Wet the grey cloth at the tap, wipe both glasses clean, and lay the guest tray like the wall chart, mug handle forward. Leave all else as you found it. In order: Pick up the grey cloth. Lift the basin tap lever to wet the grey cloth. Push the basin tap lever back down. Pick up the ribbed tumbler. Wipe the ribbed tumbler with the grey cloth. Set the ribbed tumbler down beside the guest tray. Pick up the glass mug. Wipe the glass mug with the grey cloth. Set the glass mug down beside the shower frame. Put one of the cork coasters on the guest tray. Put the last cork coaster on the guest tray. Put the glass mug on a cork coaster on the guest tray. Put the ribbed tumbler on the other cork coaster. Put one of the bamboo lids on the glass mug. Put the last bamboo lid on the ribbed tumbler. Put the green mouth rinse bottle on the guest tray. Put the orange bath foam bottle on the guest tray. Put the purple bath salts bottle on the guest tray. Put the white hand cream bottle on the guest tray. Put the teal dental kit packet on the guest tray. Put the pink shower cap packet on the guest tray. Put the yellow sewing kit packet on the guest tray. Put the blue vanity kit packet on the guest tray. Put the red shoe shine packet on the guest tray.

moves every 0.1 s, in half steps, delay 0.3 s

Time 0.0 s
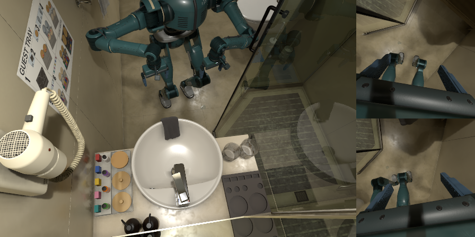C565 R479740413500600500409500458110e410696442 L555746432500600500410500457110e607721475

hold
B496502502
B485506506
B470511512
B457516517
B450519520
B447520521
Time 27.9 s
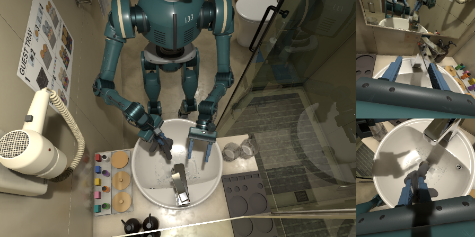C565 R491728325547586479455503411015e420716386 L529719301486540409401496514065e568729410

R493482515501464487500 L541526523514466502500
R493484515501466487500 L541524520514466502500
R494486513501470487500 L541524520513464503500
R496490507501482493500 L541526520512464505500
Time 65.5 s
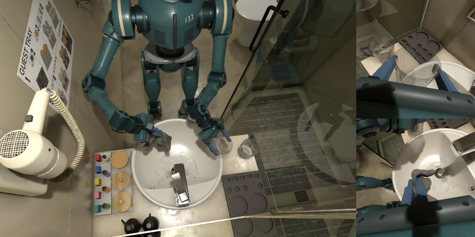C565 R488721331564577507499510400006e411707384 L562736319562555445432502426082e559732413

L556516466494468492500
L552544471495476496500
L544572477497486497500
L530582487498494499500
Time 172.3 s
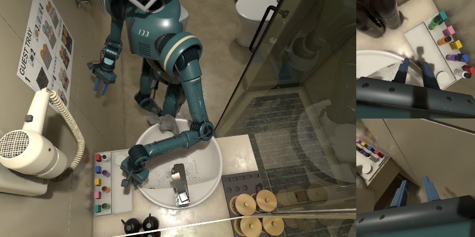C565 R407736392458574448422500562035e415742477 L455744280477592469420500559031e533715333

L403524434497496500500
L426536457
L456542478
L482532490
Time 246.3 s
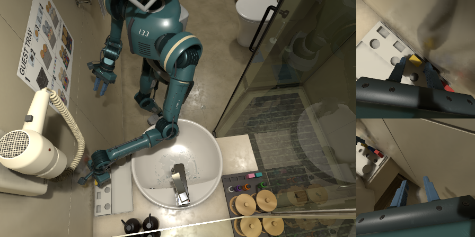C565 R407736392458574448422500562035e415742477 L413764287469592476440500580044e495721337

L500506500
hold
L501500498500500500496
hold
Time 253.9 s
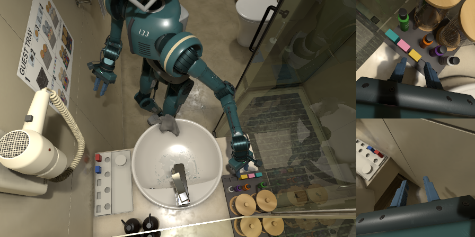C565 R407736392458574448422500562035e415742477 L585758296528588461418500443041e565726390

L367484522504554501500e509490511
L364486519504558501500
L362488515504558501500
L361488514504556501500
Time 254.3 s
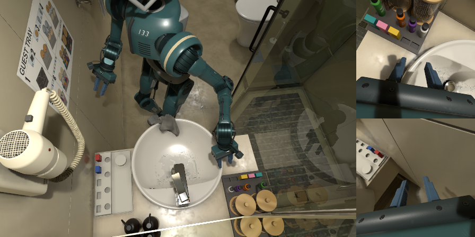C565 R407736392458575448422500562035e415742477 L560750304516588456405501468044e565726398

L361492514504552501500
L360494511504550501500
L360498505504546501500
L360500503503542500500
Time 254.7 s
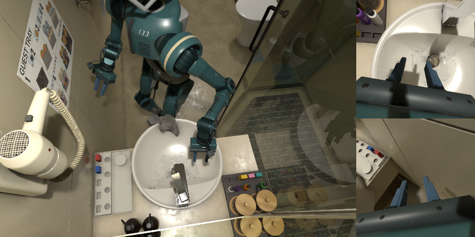C565 R407736392458574448422500562035e415742477 L531747308497590456400501509044e567724394

L361504498503538500500
L362506497503534500500
L363510492503530500500
L363512490503526500500
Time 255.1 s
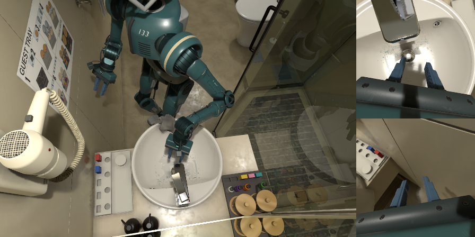C565 R407736392458574448422500562035e415742477 L501747309485591462409501540044e564725378

L364514485502522501500
L364516482502520501500
L364518482503520500500
L364516482503520500500
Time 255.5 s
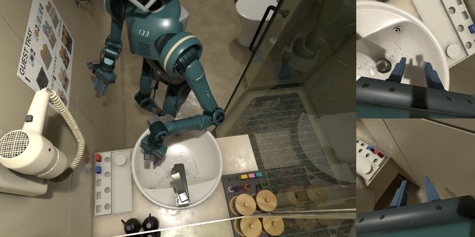C565 R407736392458574448422500562035e415742477 L472750308478592468419501558044e550726356

L364516482502520501500
L366516484500520500500
L366516487500518500500
L374516489500518500500
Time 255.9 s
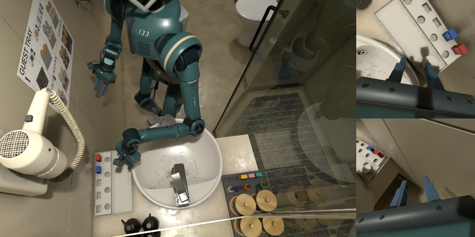C565 R407736392458574448422500562035e415742477 L443754304475593473428501569044e526729345

L407522494500514500500
L443530498500508500500
L474522499
hold
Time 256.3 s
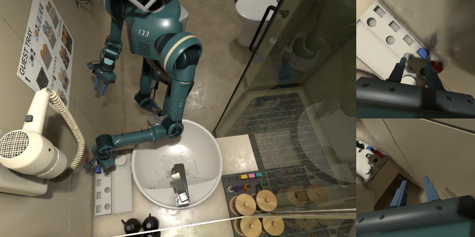C565 R407736392458574448422500562035e415742477 L416758301472593477438501578044e501726341

L498500499
hold
L500502500
L499514502
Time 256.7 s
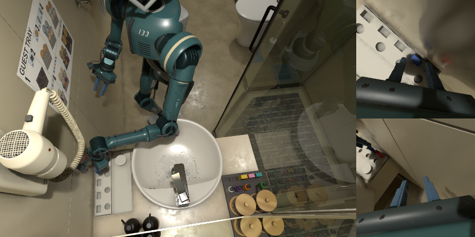C565 R407736392458574448422500562035e415742477 L412762301472593478439501580044e494725342

L499526502
L499532502
L499530502
L500518503
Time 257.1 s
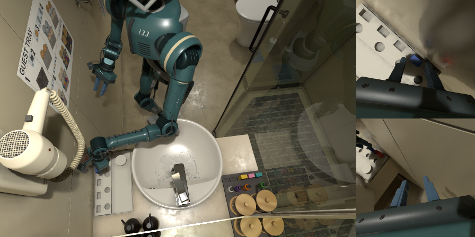C565 R407736392458574448422500562035e415742477 L411764301472593478439500580044e494725342

L500506503
L500500500
L500500500500500500496
hold
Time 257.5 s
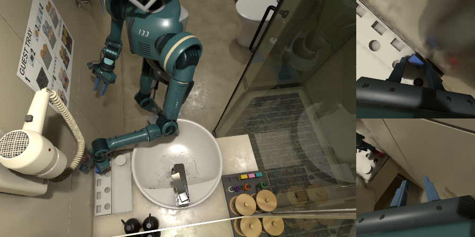C565 R407736392458575448422500562035e415742477 L411769302472593478439501580044e494727344

L500500500500500500496
hold
L500500500500500500496
hold
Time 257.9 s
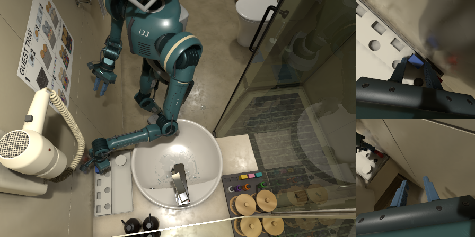C565 R407736392458574448422500562035e415742477 L411769302472593478439501580037e494727344

L500500500500500500496
hold
L500496500
L500476500
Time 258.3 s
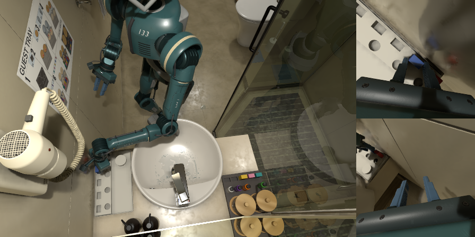C565 R407736392458574448422500562035e415742477 L411769302472593478439501580034e494727344

L500458500
L500466500
hold
hold
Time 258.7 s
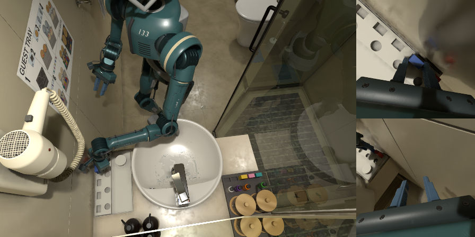C565 R407736392458575448422500562035e415742477 L411765302472593478439501580034e494726343

hold
L519466511
L543432524
L572420531500496500500
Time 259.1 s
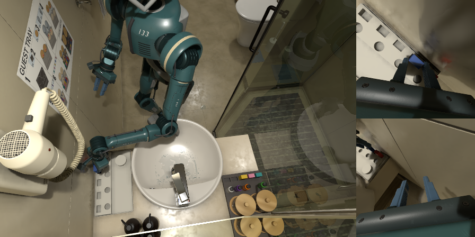C565 R407736392458574448422500562035e415742477 L411762302472593478439501580034e494725342

L596426533501490498500
L618450529503484500500
L633474521503478500500
L640488516503474497500
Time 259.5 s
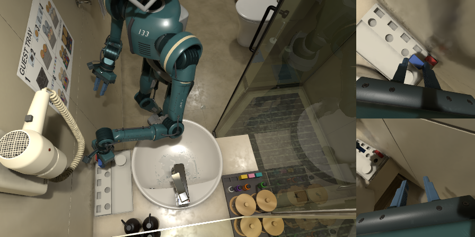C565 R407736392458574448422500562035e415742477 L422749307472593477438501578034e501726341

L641494514503472497500e627486515
L641498514503472497500e648456510
L641498514503472497500e642454529
L641498512501470498500e622472558
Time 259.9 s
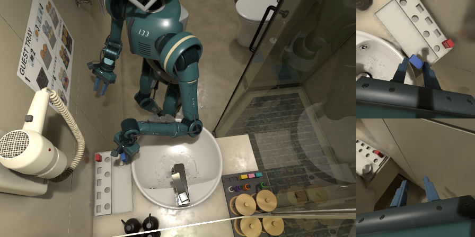C565 R407736392458575448422500562035e415742477 L450742311476593474426499567034e523728343

L642498507501468498500e602488584
L643498500500466497500e582496598
L643498492501464496500
L644500484500462497500
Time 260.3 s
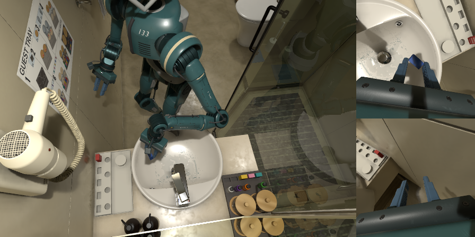C565 R407736392458575448422500562035e415742478 L480742314482594470413499550034e552721350

L643500479500460497500
L643498473500458497500
L641498466501456498500
L637500458500454500500
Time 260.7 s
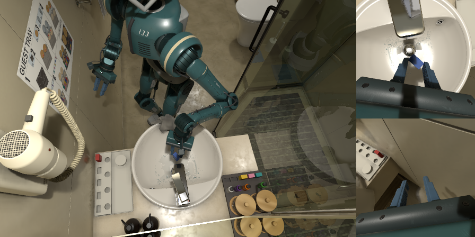C565 R407736392458574448422500562035e415742477 L510741312490594467403499526034e566721372

L637500452498452499500
L636500451498452499500
L634502450498452499500
L631512450498452499500
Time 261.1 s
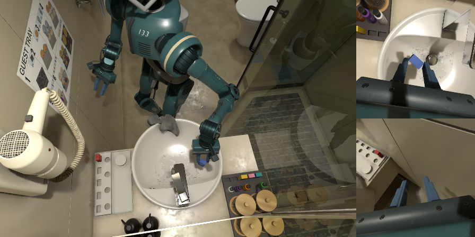C565 R407736392458574448422500562035e415742477 L539740304502594466400499494034e569721383

L626530456498454499500e504490480
L600566473498460499500e495502496
L570596490498468499500e485518511
L538596499498478499500
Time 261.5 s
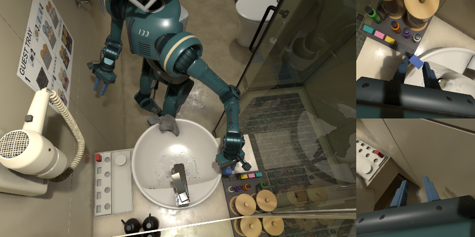C565 R407736392458574448422500562035e415742477 L567742293513594467408499460034e570720380

L519576503498488499500
L507542501
L502516501
L500502500
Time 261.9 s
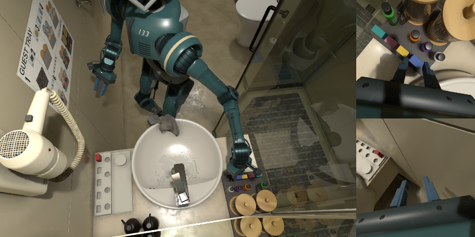C565 R407736392458575448422500562035e415742478 L580759290520593470418499443034e567722381

hold
hold
L499502504492498493500
L496502507485498487500
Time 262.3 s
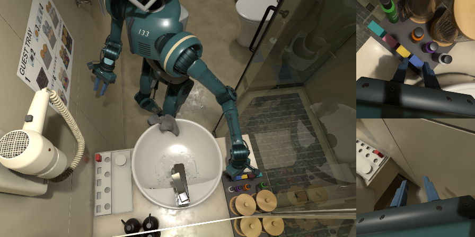C565 R407736392458574448422500562035e415742478 L581763291521593470419499442034e566724382

L495504509481498486500
L495504506481498486500
L497506503
L500506500495500496500
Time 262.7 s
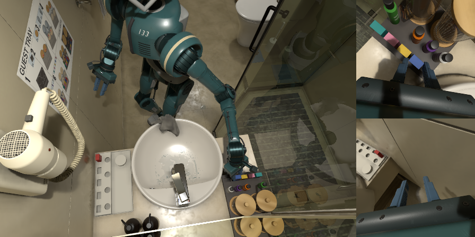C565 R407736392458574448422500562035e415742478 L580763292526589464419500441034e565725385

L498506499
L496504502
L493502505
L493502505
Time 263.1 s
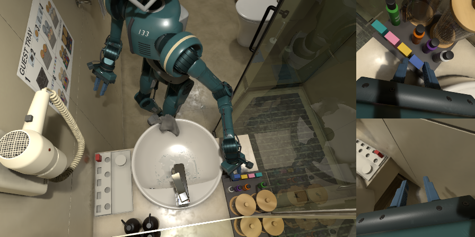C565 R407736392458574448422500562035e415742478 L580764292532585457420500441034e563727390

L497502503
L500504500502500501500
L504508495509502508500
L505508494515502510500
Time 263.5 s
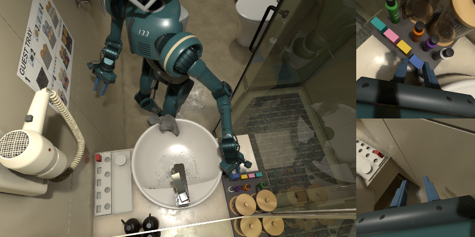C565 R407736392458574448422500562035e415742478 L579765293532585457420500441034e562728391

L504502495512502508500
L501500498505500504500
hold
hold
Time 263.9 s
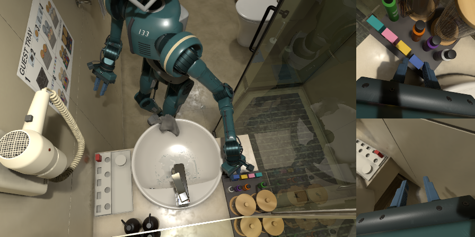C565 R407736392458574448422500562035e415742478 L580766292527589463419500441034e563727388

L500500500498500499510
L500500500500500500507
L500500500500500500500
hold
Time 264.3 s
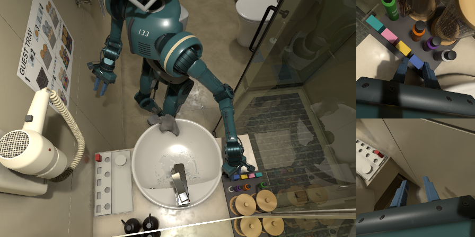C565 R407736392458574448422500562035e415742478 L580766292526589464419500441034e564726387

L499494502
L494468510
L484440521
L459424538500506500500
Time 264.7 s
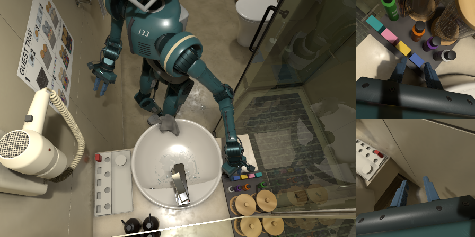C565 R407736392458574448422500562035e415742478 L580766292526589463419500441041e564727387

L430422547503512500500e512490526
L401442541503522500500e508494515
L379466527503532500503e502500501
L366482516504538501500e495504485
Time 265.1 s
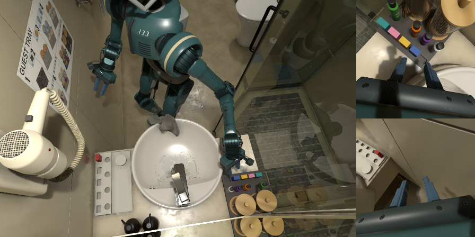C565 R407736392458574448422500562035e415742478 L573753298525589463417500444041e565725390

L360488511504540501500e494504471
L362494509503540503500e491504458
L360494508503538503500
L359496507503538503500
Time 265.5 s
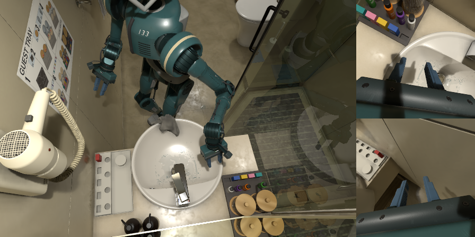C565 R407736392458574448422500562035e415742477 L547746304516590460407501464044e566725391

L360498505502538501500
L360500505502536501500
L360502505502536501500
L360504503502534501500
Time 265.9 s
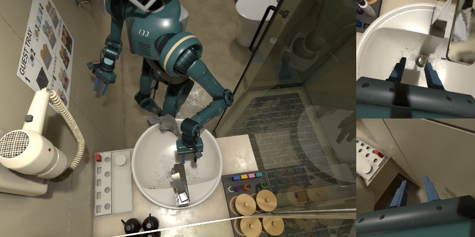C565 R407736392458575448422500562035e415742477 L517745306504591459400501492044e563726380

L360506503502534501500
L361508501502532501500
L360508503502532501500
L361510501502532501500
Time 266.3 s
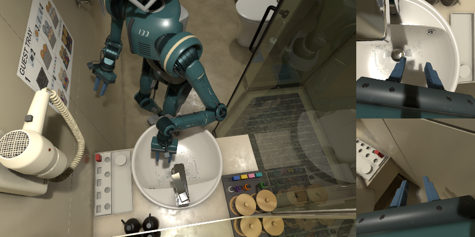C565 R407736392458574448422500562035e415742477 L488746307494591460401501516044e553728362

L361510501500530500500
L360510503499530502500
L358510501500530503500
L359512504502532501500
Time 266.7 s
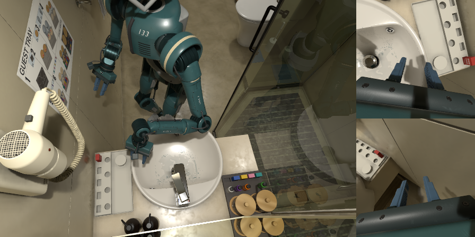C565 R407736392458574448422500562035e415742477 L459748308486592463408501538044e534729349

L363514508500532500500
L374524523499528502500
L391534537499526502500
L426544536499518502500
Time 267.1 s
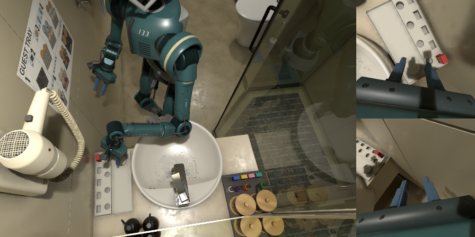C565 R407736392458574448422500562035e415742477 L429751308478592468418501558044e510729344

L462546525499510502500
L487532512
L496512505
hold
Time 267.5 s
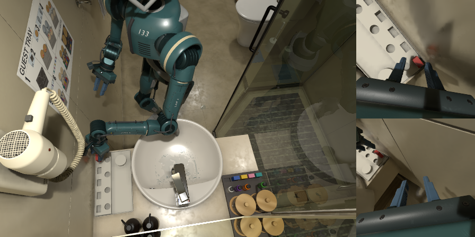C565 R407736392458574448422500562035e415742477 L410759315473592471428501569044e494728346

hold
L500514500
L500528500
L500534500
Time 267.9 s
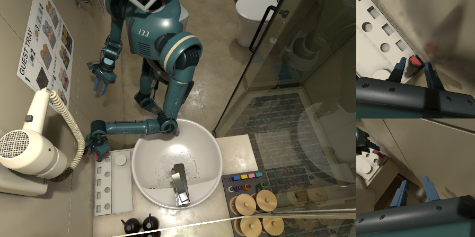C565 R407736392458574448422500562035e415742477 L409762316473592472429500570044e494729347

L500530500
L500520500
hold
hold
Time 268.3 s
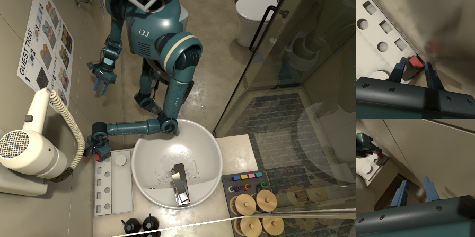C565 R407736392458575448422500562035e415742477 L409767316473592472429500570044e495730349

L499498502500500500496
hold
hold
L500500500500500500496
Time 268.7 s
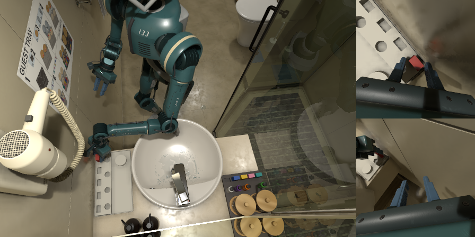C565 R407736392458574448422500562035e415742477 L409769316473592472429500570044e495731349

hold
L500500500500500500496
hold
L500500500500500500496
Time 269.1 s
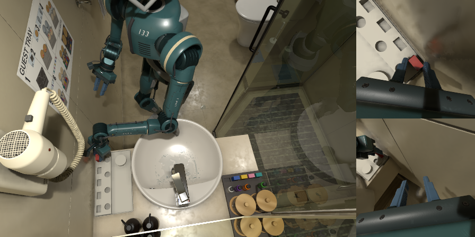C565 R407736392458574448422500562035e415742477 L409769316473592472429500570036e495731349

hold
hold
L500496500
L500476500
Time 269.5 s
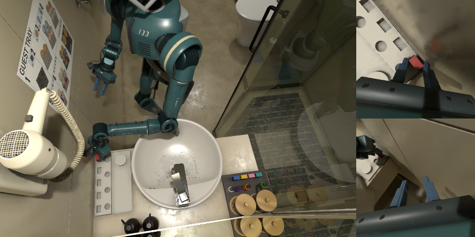C565 R407736392458574448422500562035e415742477 L409769316473592472429501570034e495731349

L501458498
L501468498
L500488500
hold
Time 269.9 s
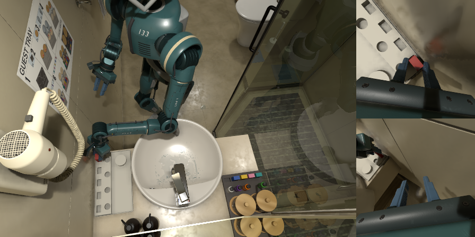C565 R407736392458574448422500562035e415742477 L409765316472592472429500570034e495731349

hold
L516466506
L538432512
L576426510501498498500
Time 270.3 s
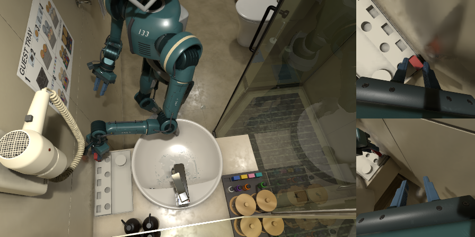C565 R407736392458574448422500562035e415742477 L409762316473592472429500570034e494730348

L605442507505496497500
L625458503505494497500
L632474501505492494500
L636484499505492494500e613490498
